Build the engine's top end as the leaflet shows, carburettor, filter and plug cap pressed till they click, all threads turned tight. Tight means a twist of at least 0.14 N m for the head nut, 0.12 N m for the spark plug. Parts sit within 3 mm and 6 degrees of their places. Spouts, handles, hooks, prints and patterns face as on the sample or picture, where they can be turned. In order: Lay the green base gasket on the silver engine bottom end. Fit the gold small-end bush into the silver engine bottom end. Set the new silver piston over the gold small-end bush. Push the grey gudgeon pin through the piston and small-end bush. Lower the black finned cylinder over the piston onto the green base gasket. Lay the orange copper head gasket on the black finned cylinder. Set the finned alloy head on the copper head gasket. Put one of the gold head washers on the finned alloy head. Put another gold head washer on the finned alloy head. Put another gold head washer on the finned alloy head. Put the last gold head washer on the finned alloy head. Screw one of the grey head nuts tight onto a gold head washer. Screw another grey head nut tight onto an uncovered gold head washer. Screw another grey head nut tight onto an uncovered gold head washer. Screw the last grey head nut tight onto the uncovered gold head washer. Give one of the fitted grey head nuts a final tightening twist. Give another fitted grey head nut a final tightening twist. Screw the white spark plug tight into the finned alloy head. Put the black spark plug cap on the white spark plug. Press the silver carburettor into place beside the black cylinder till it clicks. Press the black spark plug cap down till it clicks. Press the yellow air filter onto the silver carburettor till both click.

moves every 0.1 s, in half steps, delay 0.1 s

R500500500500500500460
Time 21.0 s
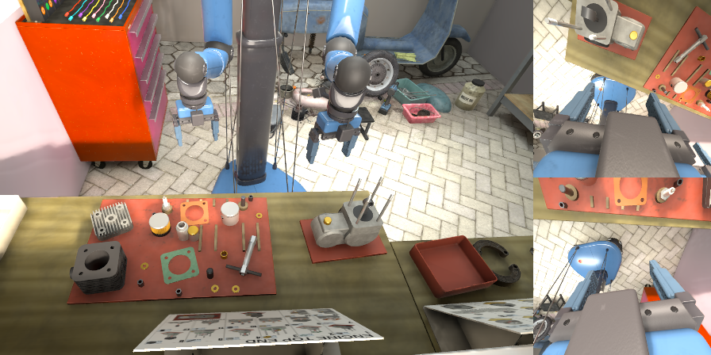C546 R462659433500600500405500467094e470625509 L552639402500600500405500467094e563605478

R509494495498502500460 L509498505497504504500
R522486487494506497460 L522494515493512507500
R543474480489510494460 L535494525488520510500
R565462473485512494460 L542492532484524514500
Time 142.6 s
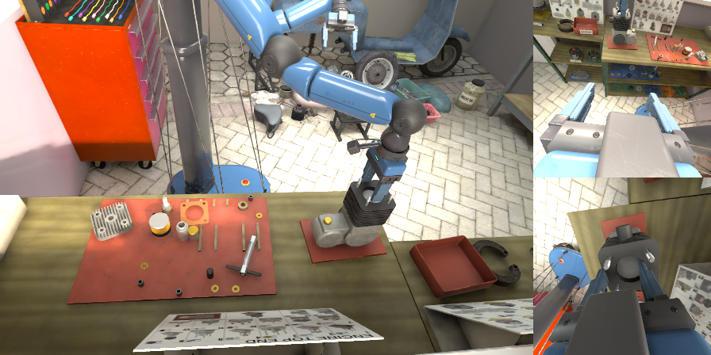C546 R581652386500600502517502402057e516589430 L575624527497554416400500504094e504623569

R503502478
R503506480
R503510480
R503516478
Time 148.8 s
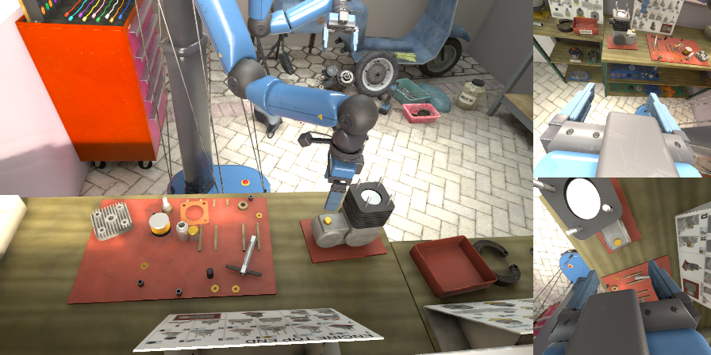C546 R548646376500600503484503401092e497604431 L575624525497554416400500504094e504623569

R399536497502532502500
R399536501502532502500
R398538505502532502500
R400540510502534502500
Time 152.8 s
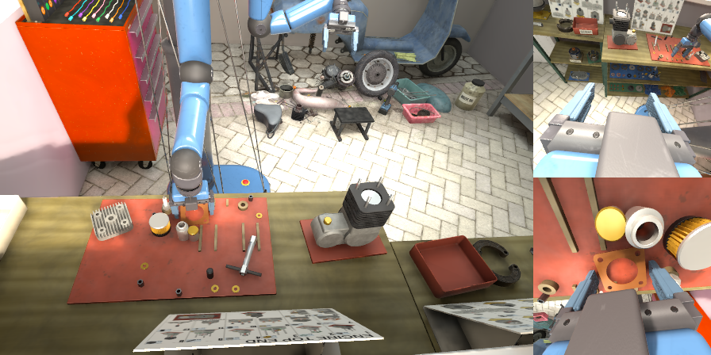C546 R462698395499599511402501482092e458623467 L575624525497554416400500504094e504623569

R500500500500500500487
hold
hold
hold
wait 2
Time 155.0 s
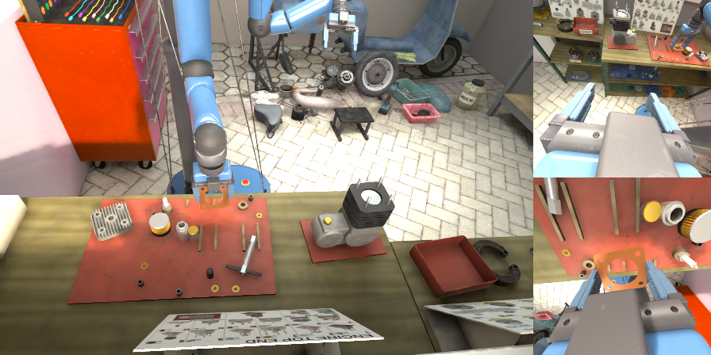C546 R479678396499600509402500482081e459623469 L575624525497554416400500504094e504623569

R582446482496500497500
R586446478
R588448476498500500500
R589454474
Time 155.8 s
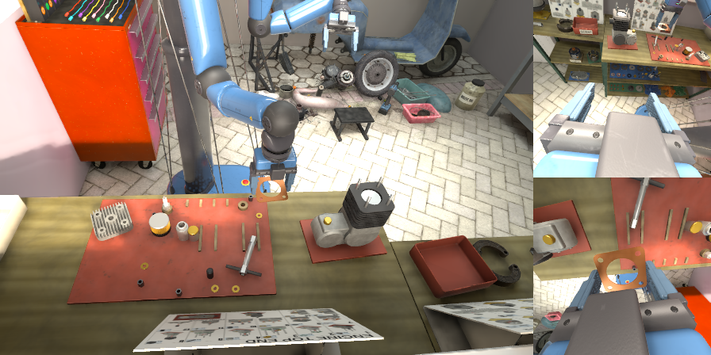C546 R518656387499600505402500482081e473619449 L575624525497554416400500504094e504623569

R594464479498500498500
R596464482498500498500
R597466484498500500500
R597468488496500499500
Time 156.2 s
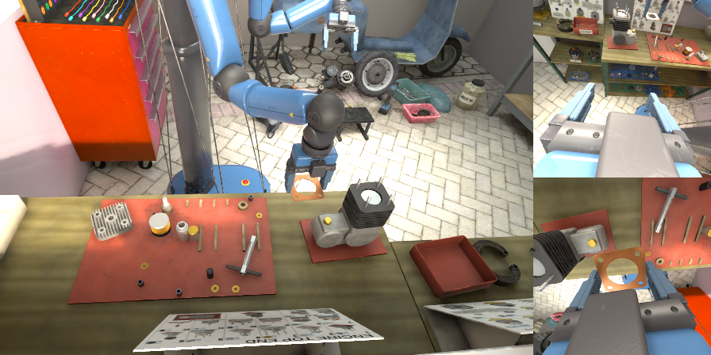C546 R540648383500600503402500482081e486612439 L575624525497554416400500504094e504623569

R594468489
R590472491
R586476494498500498500
R577482497
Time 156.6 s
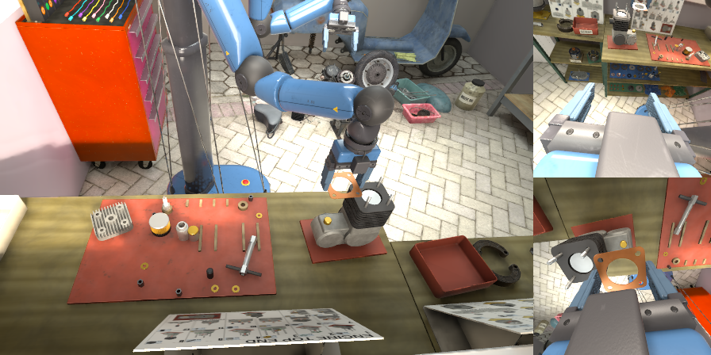C546 R561642381499600502402500482081e501602432 L575624525497554416400500504094e504623569

R569486498
R559488498
R551492499498500500500
R538500500
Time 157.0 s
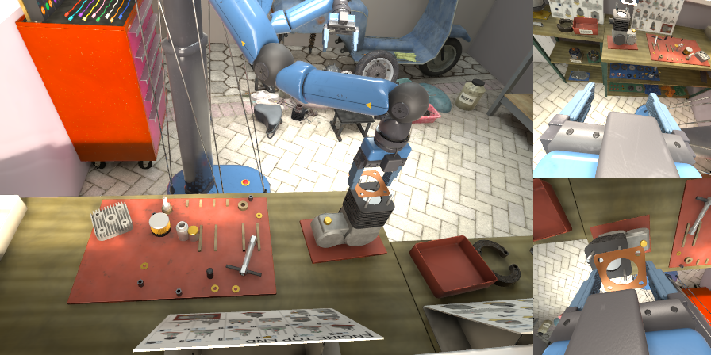C546 R575639380500600501402500482081e512592429 L575624525497554416400500504094e504623569

R526508502
R512512500
R504512501
R500506500
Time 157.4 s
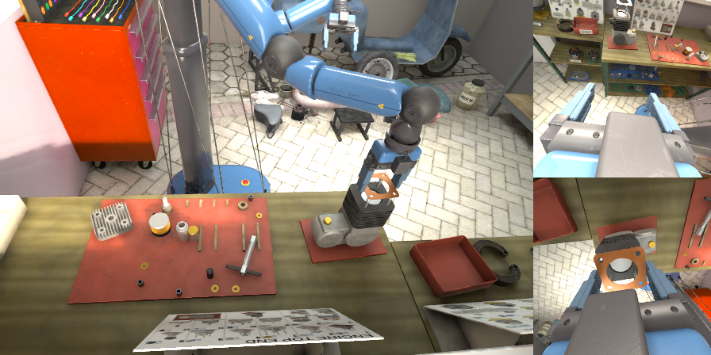C546 R580642380499600501402500482081e517587428 L575624525497554416400500504094e504623569

hold
hold
hold
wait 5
R501500508
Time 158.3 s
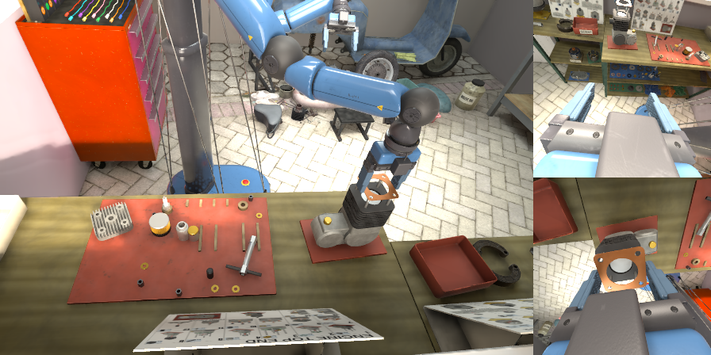C546 R580642380500600501402500482081e516587428 L575624525497554416400500504094e504623569

R504502515500500498500
R504506515
R501510508
R500512502
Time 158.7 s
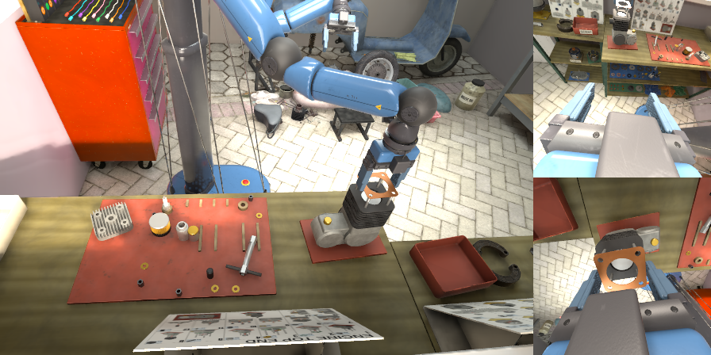C546 R581643383501600501402501482081e516588429 L575624525497554416400500504094e504623569

R500512500
R500510500
R500508500
R500506500
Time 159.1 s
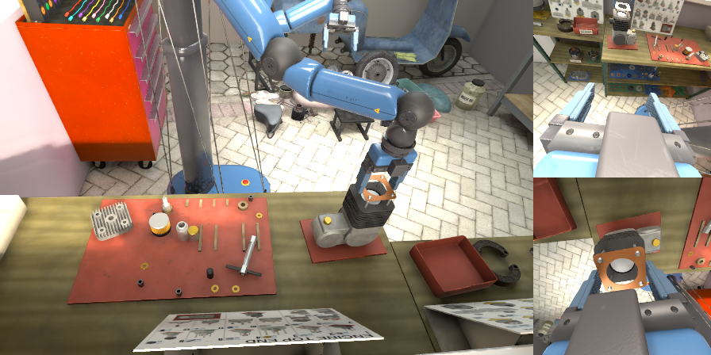C546 R581646383501600501402501482081e516588429 L575624525497554416400500504094e504623569

hold
hold
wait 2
R500508500
R500518500
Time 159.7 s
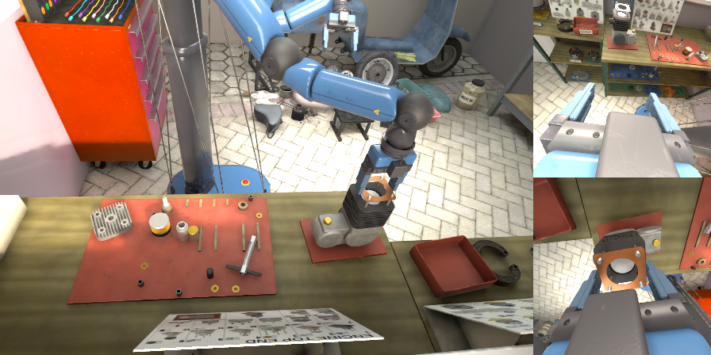C546 R581647383501600501402501482081e516588429 L575624525497554416400500504094e504623569

R498522500
R498522500
R500520502
R500514500
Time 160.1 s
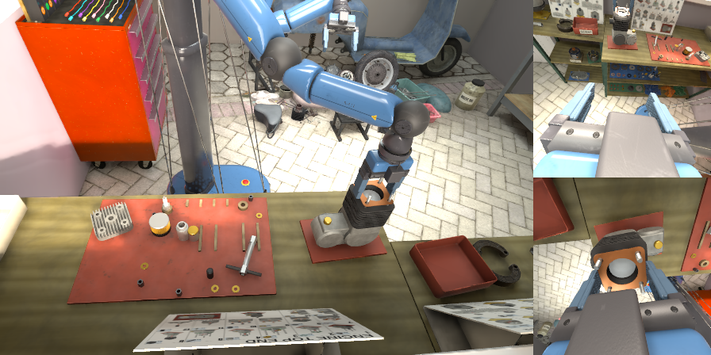C546 R581651383501600501402501482081e516588429 L575624525497554416400500504094e504623569

hold
R500500500
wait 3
R500500500500500500510
hold
hold
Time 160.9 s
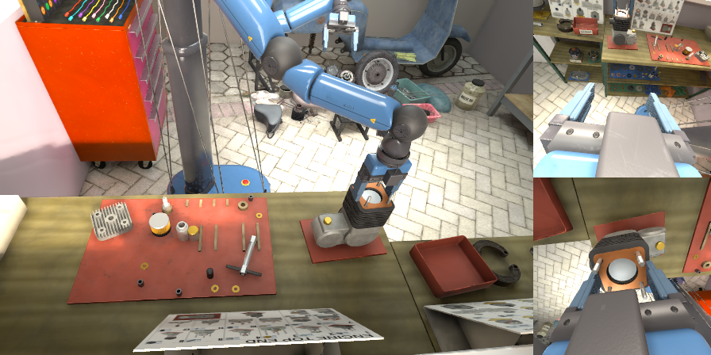C546 R581653383501600501402501482081e516588429 L575624525497554416400500504094e504623569

hold
hold
hold
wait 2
R498482500
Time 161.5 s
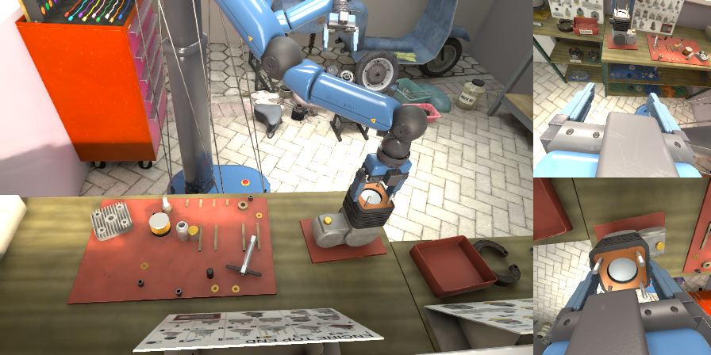C546 R581653383501600501402501482091e516588429 L575624525497554416400500504094e504623569

R498462500
R500446500
R494440501500502500500
R465454493500512500500
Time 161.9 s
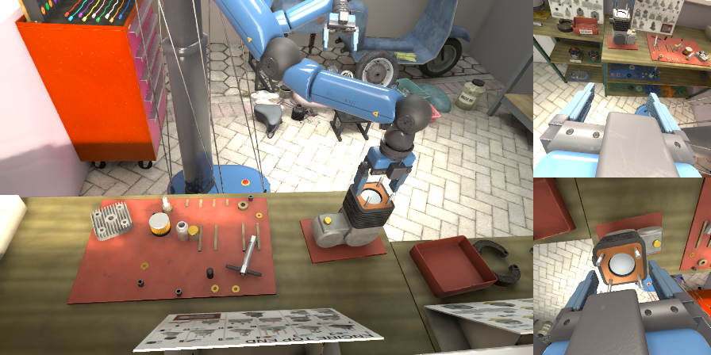C546 R581646383501600501402501482091e516588429 L575624525497554416400500504094e504623569

R432474484500520498500
R408488483500526498500
R397494483501530496460
R393504486501534496460
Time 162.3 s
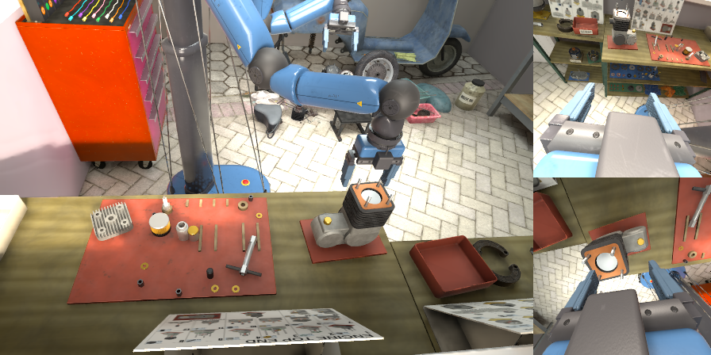C546 R568639380502600500400502496091e507597430 L576624525497554416400500504094e504623569

R393512488500534498460
R394516493498534500500
R396520495498536500467
R397524497498536500500
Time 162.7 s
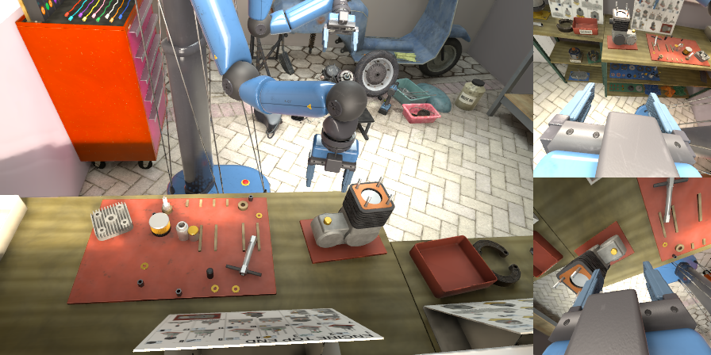C546 R544641377505600498403505522066e491608434 L575624525497554416400500504094e504623569

R397524499498538500500
R394524503498540500500
R396526505500542502500
R398526509501542504500
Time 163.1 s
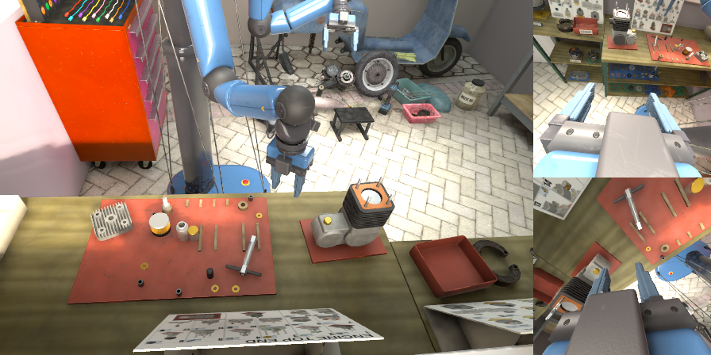C546 R521646377505600495413507549047e477616442 L575624525497554416400500504094e504623569

R395526511501544506500
R397528513503548508500
R397530515503550508500
R396532517503552510500
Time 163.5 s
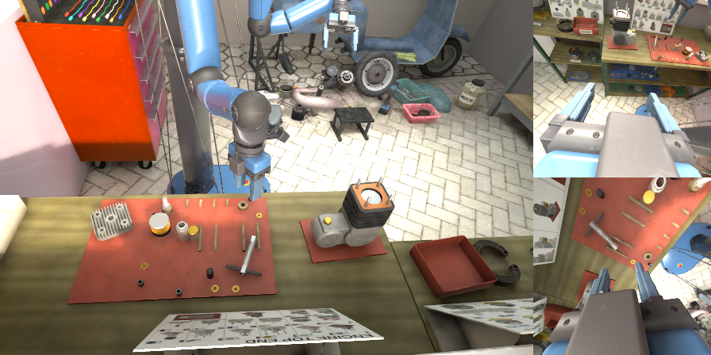C546 R498652379500600496435503576047e467620451 L575624525497554416400500504094e504623569

R396532517504554515500
R396534519506558517500
R398534520508560517500
R398536520509562520500
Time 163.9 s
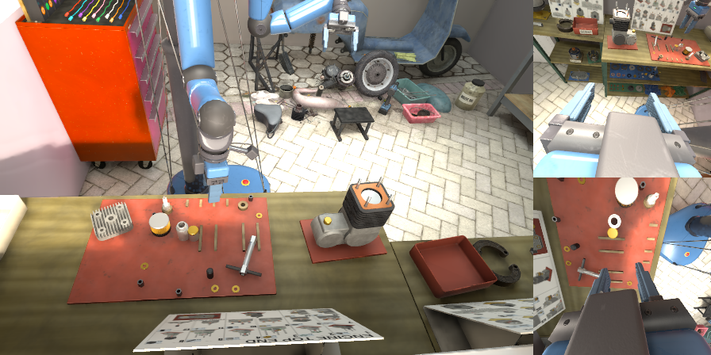C546 R475659383490599501473496596047e462622457 L575624525497554416400500504094e504623569

R398536518509562522500
R399536514509564523500
R400536510510564526500
R398536507510562528500
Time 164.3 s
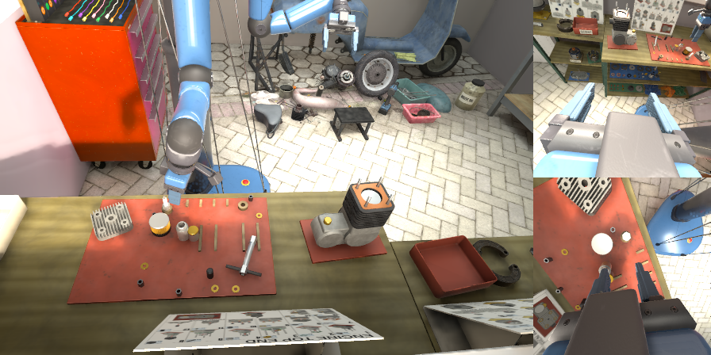C546 R452668387478596516523489597047e459622457 L575624525497554416400500504094e504623569

R398534505508558527500
R400532504506554527500
R407530501506550527500
R415526498505542523500
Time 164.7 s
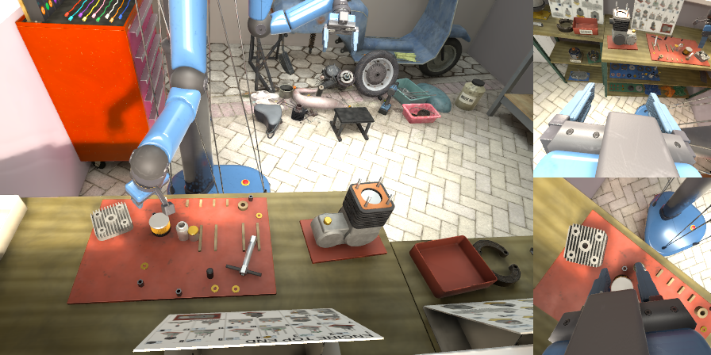C546 R429676389471589534565492575047e455620448 L575624525497554416400500504094e504623569

R428522498505534519500
R441518500508526513500
R455516502509518509500
R476516501505510507500
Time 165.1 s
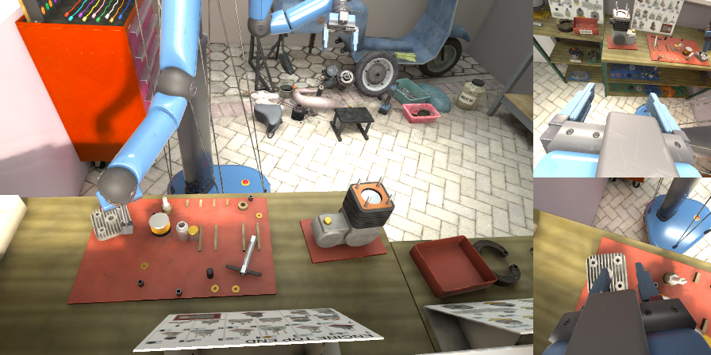C546 R413681389470583548584499554047e450616437 L575624525497554416400500504094e504623569

R492516501
R498510500
hold
hold
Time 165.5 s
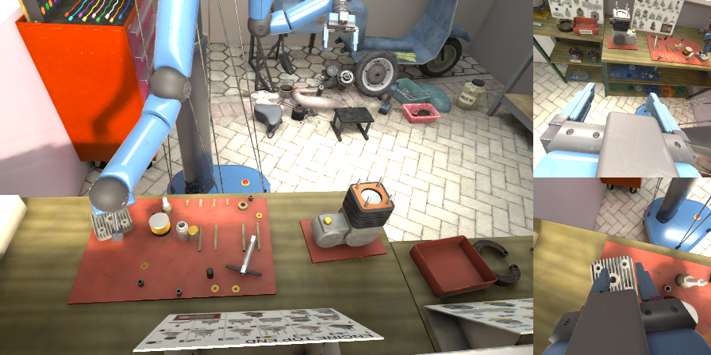C546 R409684389470581551587501550047e448614433 L575624525497554416400500504094e504623569

hold
hold
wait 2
R502512500
R502526500500502498500
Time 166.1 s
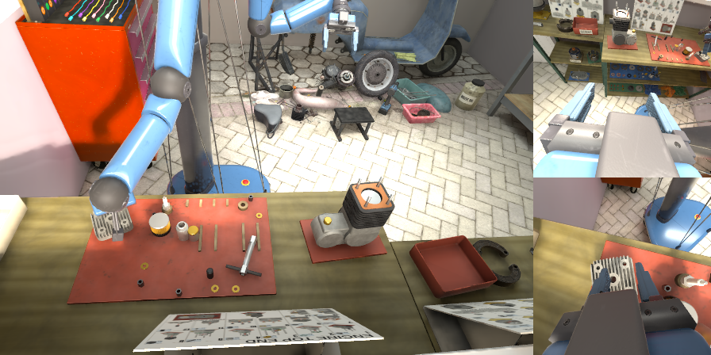C546 R410685389470581551586501550047e448614433 L575624525497554416400500504094e504623569

R502528498
R502522498
R502518500
R500514500
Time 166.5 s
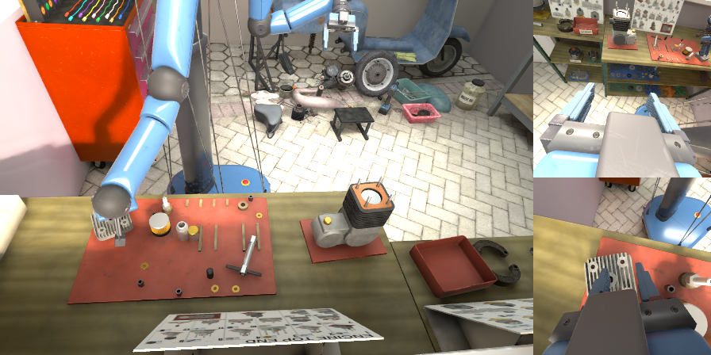C546 R410690389471581551587500550047e447613431 L575624525497554416400500504094e504623569

R500508500
hold
hold
R500498500498500500460
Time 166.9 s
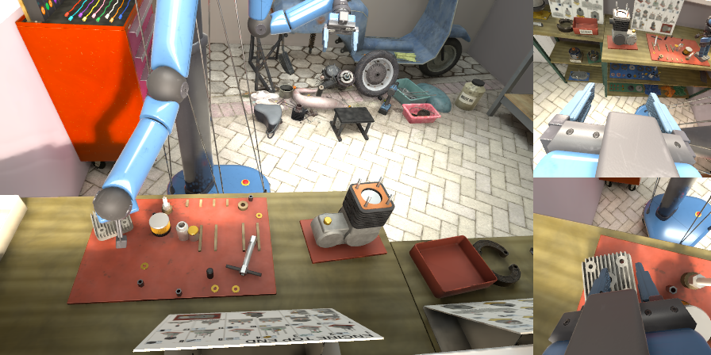C546 R410692389471581551587500550047e447612430 L575624525497554416400500504094e504623569

R500500500500500500460
R500500500500500500460
hold
R500500500500500500490
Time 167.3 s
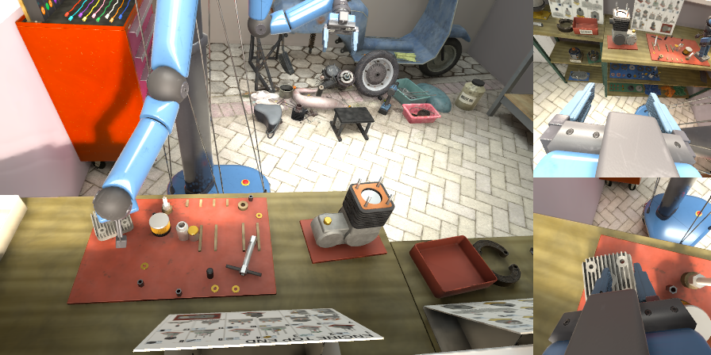C546 R410692389471581551587500550041e447612430 L575624525497554416400500504094e504623569

R500500500500500500490
R500500500500500500490
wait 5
R500488500
R500474500
R503460496500496500500
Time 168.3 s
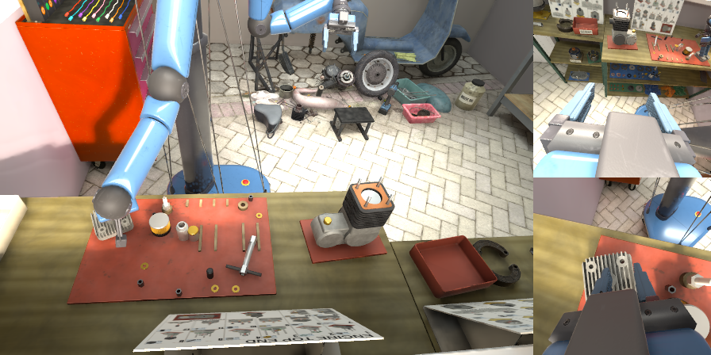C546 R410690389471581551587500550041e447613431 L575624525497554416400500504094e504623569

R509452493500490500500
R520454485500478502500
R529462480500468502500
R532466476500464502500
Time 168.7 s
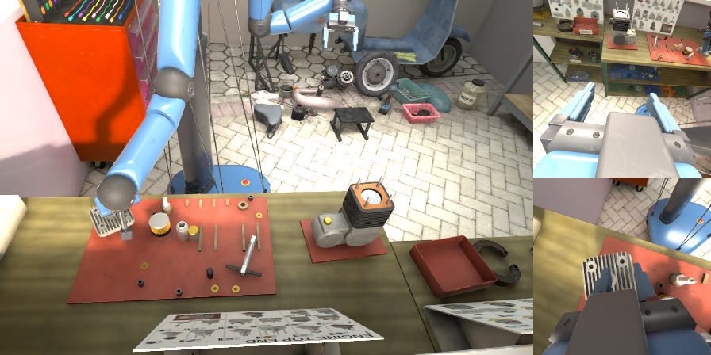C546 R413681387465581547580500560041e450615435 L575624525497554416400500504094e504623569

R532470476500464502500
R534474477500464500500
R534476477502464500500
R534476477500464500500
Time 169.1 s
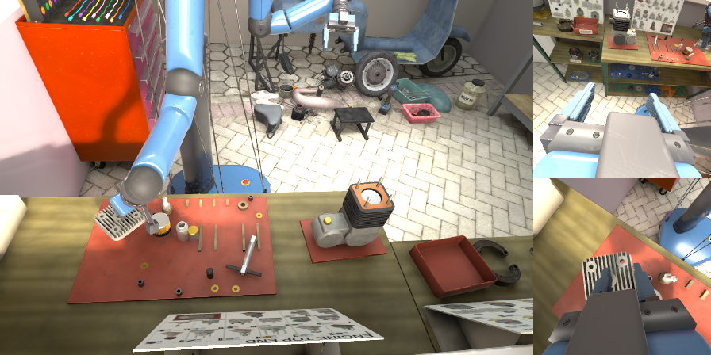C546 R421675381453581535560500580041e455617440 L575624525497554416400500504094e504623569

R535478479500464500500
R537480479500462502500
R537480479500462502500
R537480479500464500500
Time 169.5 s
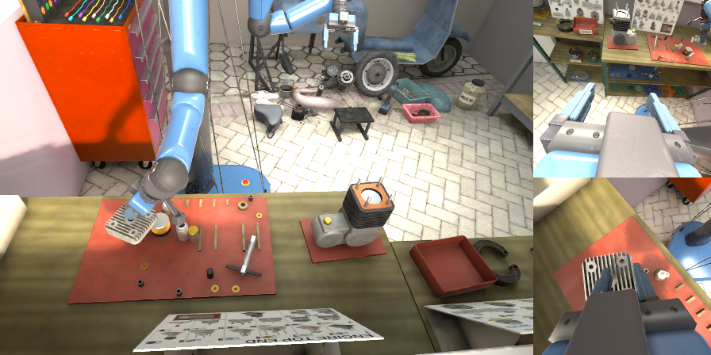C546 R429671376445581520534499594041e459619444 L575624525497554416400500504094e504623569

R538480477498464500500
R539480479498464500500
R541478480500464500500
R543480482500464500500
